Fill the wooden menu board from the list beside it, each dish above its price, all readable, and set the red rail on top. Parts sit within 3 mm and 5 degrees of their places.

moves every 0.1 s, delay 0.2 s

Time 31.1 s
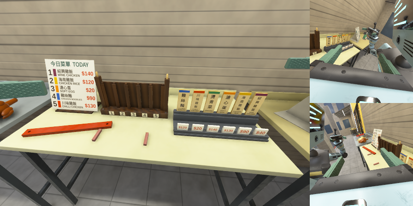C533 R566518298404506528528503596110e632588265 L468519275594507534535484408110e399590253 E485533

hold
R500498500 L500498500e495496497
R500492499e502492498 L500492499e488488491
R500484499e503484496 L500484498e484479487
R500478499501500500500e503477496 L500478499501500500500e484472487
R500473499e505472497 L500473500e485467489
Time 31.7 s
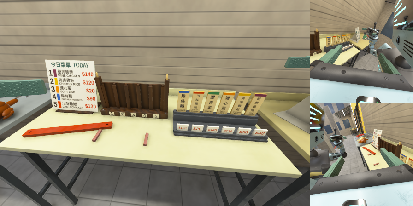C533 R566518298404506528528503596110e633589265 L468519275594507534535484408110e396590252 E485533

R501474499e504473497 L500473500e488468491
R501475500e503475497 L500475499e491471491
R500478500e501478498 L500479499e493475491
R500481500e500481498 L500481500e495478491
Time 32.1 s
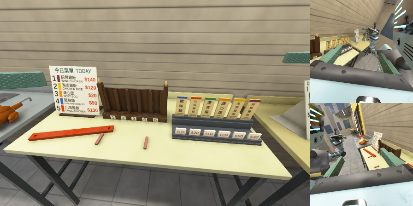C533 R565516300404506528528502596110e634587266 L468517277594507534535485407110e389586250 E485533

R500481500e500481497 L500480500e495477491
R500479500e500479496 L500479500e495475490
R500479500e500478496 L500479500e495475488
R500480500e500479495 L500480500e495475487
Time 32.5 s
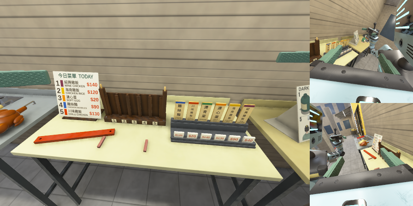C533 R564517303404506528528502596110e633587268 L467517280594507534535485407110e386585249 E485533

R500484501e499483494 L500485501e495478484
R500491502e497489493 L499492502e495484482
R499499503499500500500 L499499503499500500500e496492487
hold
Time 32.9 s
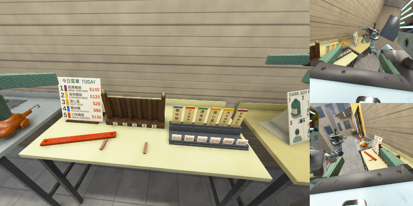C533 R563520308404506528528502596110e632589271 L466521285594507534534485407110e382585248 E485533

hold
hold
hold
B501501499
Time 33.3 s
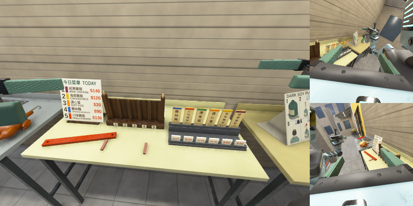C533 R563522310404506528528503596110e631590271 L465523287594507534534484408110e381585246 E485533

B503504496
B507508491
B513514486
B518519480
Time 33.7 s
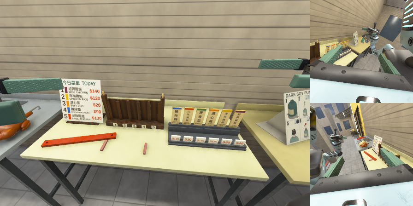C533 R563522310404506528528503596110e631590271 L465523286594507534535484408110e381585245 E485533

B522524475
B526528471
B529531467
B532533464
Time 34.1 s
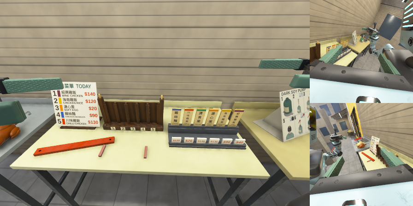C533 R563522310404506528528503596110e632590271 L465523286594507534535484408110e382585244 E485533

B533535462
B534535462
B534535462
B533535463
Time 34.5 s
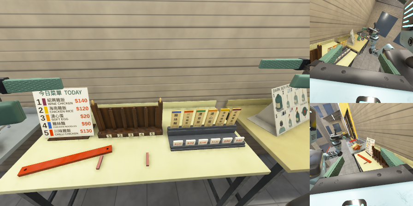C533 R563522310404506528528503596110e633590271 L465523286594507534534484408110e383585243 E485533

B531533465
B529530467
B526528470
B523524474
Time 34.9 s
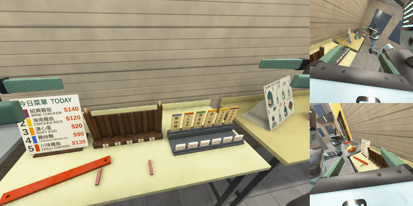C533 R563522310404506528528503596110e633590271 L465523286594507534534484408110e383585243 E485533

B518520479
B513514485
B509509490
hold
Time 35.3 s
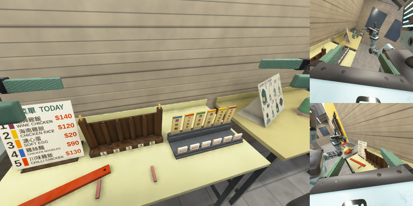C533 R563522310404506528528503596110e632590271 L465523286594507534534484408110e382585244 E485533

hold
hold
R501500499
hold
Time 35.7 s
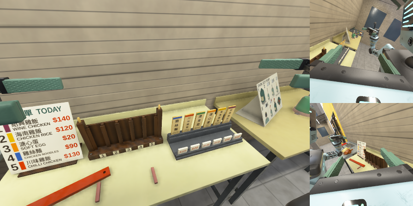C533 R563522310404506528528503596110e631590271 L465523286594507534534484408110e381585246 E485533

hold
hold
hold
E501501
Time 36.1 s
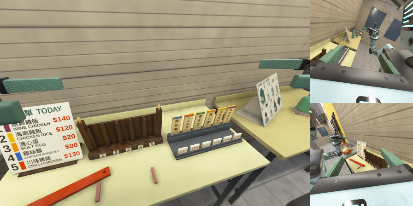C533 R563522310404506528528503596110e631590271 L465523286594507534534484408110e381585246 E485533

E511514
E526533
E537547
E534543
hold
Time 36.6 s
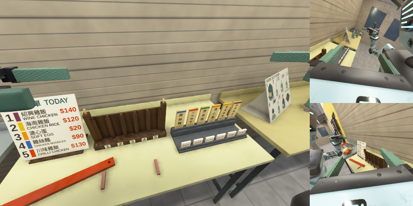C537 R567520306406506533533503594110e633588263 L469521289596507528529484406110e382583253 E488537

hold
hold
hold
hold
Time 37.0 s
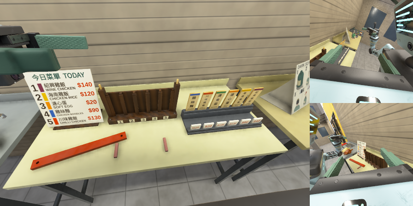C544 R575518301409506542542503591110e636586252 L475518292598507519520484403110e385581265 E493544

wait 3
L501500499501501499500
L503499499501502498500e499502498
L506499498502504496500e498502497
L507498498503505494500e498503496
L508498498503505492500e498506495
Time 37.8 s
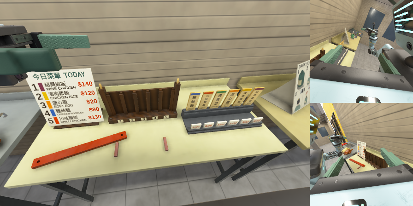C544 R575518301410506542542503591110e636586251 L476518292598505517517485403110e385581265 E493544

L508496498504505489500e498506494
L508496500504504487500e498507492
L507496504503503486500e498507492
L505496508502501485500e497508491
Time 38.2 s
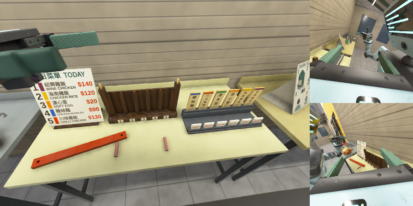C544 R575518300410506542542503591110e636585251 L479517291599491509508488401110e385583263 E493544

L503498513501498483500e497509490
L500501518500494482500e496509488
L497505525498491483500e496509488
L495511531496487485500e497509488
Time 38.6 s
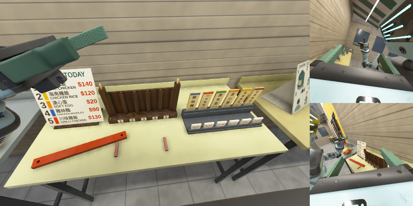C544 R575518300410506542542503591110e636586251 L481516296594468509506489401110e383586260 E493544

L493519536493483487500e497509487
L490527539491481490500e496509486
L488536542490479493500e496507486
L487545542488477497500e496506487
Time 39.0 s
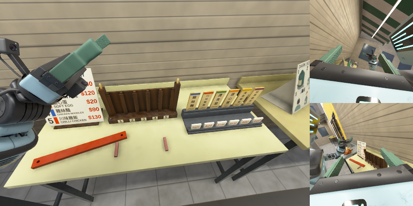C544 R575518300410506542542503591110e636585251 L479522309581451531523479405110e382590254 E493544

L486554538486476501500e496506487
L484564537483475506500e495505486
L484567530484478509500e496504487
L485566521484481511500e496503489
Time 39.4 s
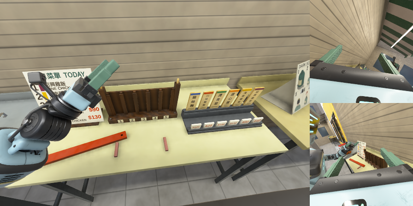C544 R575518300410506542542503591110e636585251 L473542326564458564552462424110e381593249 E493544

L485566515484483512500e497503490
L486561508485486513500e497503491
L487555504486488513500e498502492
L489548500488491511500e498501494
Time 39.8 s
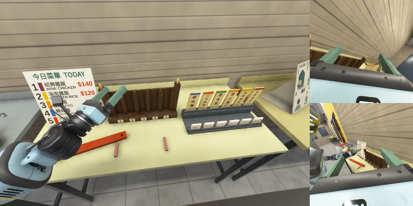C544 R575518300410506542542503591110e636586251 L467570335548485586576458451110e379596243 E493544

L490538498490493509500e498500495
L493530497492495507500e499501496
L496517498495497505500e500500498
L498508499e500500499
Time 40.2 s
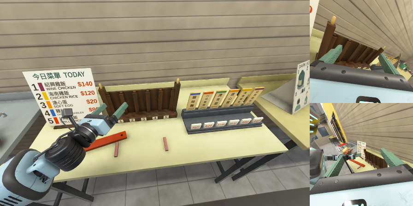C544 R575518300410506542542503591110e636586251 L462590334537507593587464467110e379597240 E493544

Le499500500
hold
hold
hold
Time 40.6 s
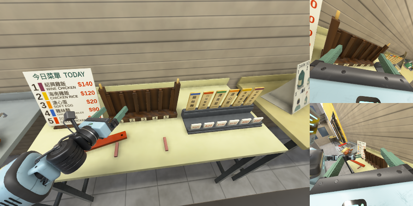C544 R575518300410506542542503591110e636586251 L461593334535510593589466470110e378597239 E493544

hold
R501507503499502499500 L500502505500500500481
R503515507497504498493 L499505510500500500460
R506527513494508496500 L498508513500500500460
R508537518493511494494 L498509515500500500460
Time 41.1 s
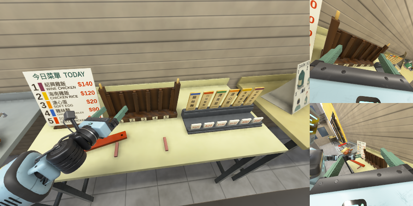C544 R575519301410507543543503590110e636586251 L461593335535510593589466470105e379597240 E493544

R509544520492513493500 L498509516500500500464
R510546522491514492495 L498509516500500500460
R511547522490514492500 L498509515500500500468
R511547521490514492494 L498509515500500501467
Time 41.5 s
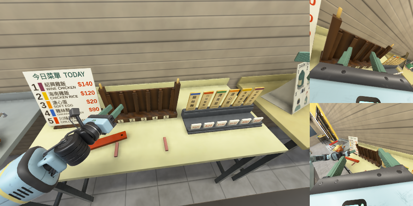C544 R578533308418518555557508582097e634592246 L460597341535510593589466470047e381598242 E493544

R511547521491514492500 L498508516
R511546521491514493495 L498508515500500500500
R512546520491514493500 L498507512
R512547520490515492494 L499505508
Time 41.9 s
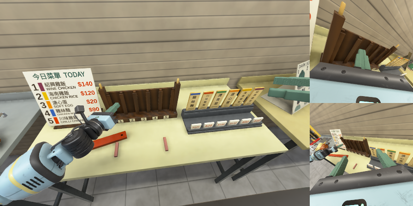C544 R582554317434535566573511567086e633596238 L459600348535510593589467470000e383599245 E493544

R512547520490515492500 L500502504
R512546520491514492495
R512546519491514492500
R512546519491514493494e500499504
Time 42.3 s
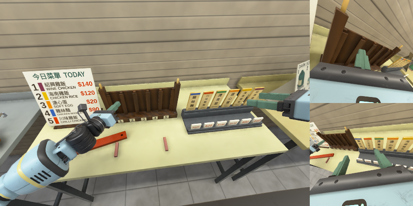C544 R587574326454552572587511548075e633597233 L459603352535510593589466470000e385600246 E493544

R512547519490514493500e499500508
R512546518491514493496
R512546517492514493500
R510545515493512494500
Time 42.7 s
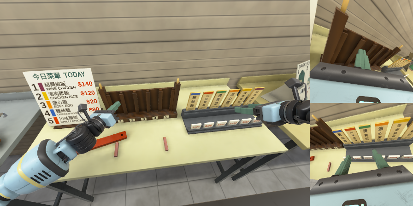C544 R592594334475566571596507528064e633597235 L459603352535510593589466470000e385600246 E493544

R505538512495507496500
R501530509
R500519505
R500511502
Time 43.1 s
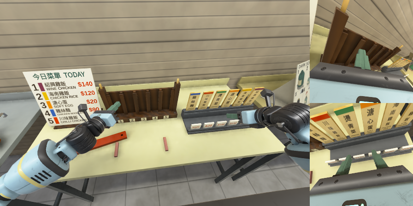C544 R596613341492574566599500512060e631599239 L459603352535511593589466470000e385600246 E493544

R500505501
hold
hold
hold
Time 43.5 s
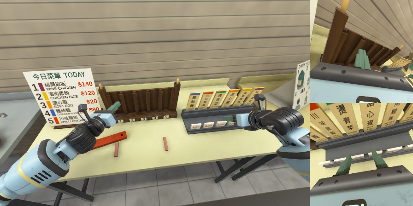C544 R596619343492575566599500512060e629601239 L459603352535510593589466470000e385600246 E493544

hold
R498503500 L497501504
R495508501 L494501509
R491514502 L491501513500501500500
R489517502 L490502516
R490519503501500500500 L491502516
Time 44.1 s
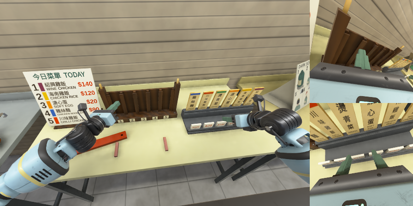C544 R595620343492575566599500512060e629602239 L458603353535510593589466470000e384599247 E493544

R492520504 L495501515
R496519504 L497500512
R498517504 L499500508
R500512503
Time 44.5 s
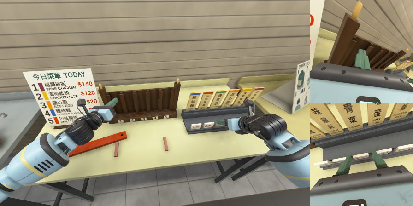C544 R591628344492574567599500512060e625606238 L454604360536510593589466469000e385598250 E493544

R500507502
R500503501
hold
hold
